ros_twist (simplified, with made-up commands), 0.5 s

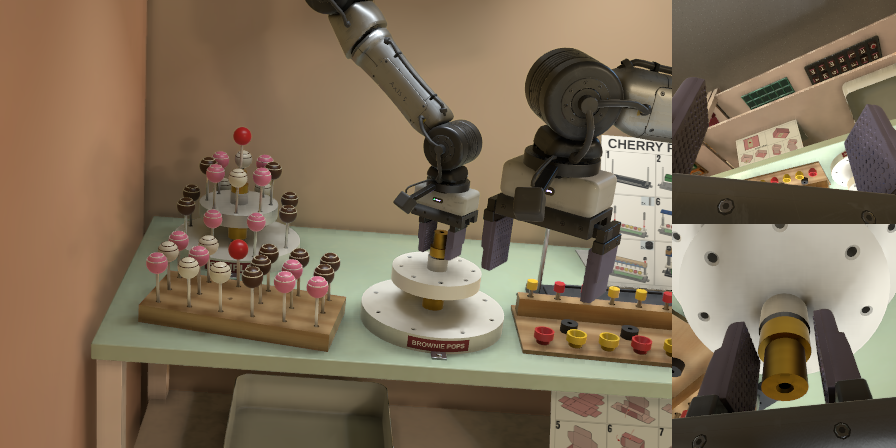R 53 -295 136, 0 0 -100, 1 -100 0, 39. L 561 100 366, 0 0 -100, 0 -100 0, 94. Base. Camera 1417 456 724, -77 -54 -34, -60 80 8

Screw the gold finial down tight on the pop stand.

right_twist: {linear: {x: 0.000, y: 0.000, z: 0.000}, angular: {x: 0.00, y: 0.00, z: 0.01}}
right_gripper: {position: 0.024}
left_twist: {linear: {x: 0.000, y: 0.000, z: 0.000}, angular: {x: 0.00, y: 0.00, z: 0.00}}
left_gripper: {position: 0.094}
cmd_vel: {linear: {x: 0.000, y: 0.000}, angular: {z: 0.000}}
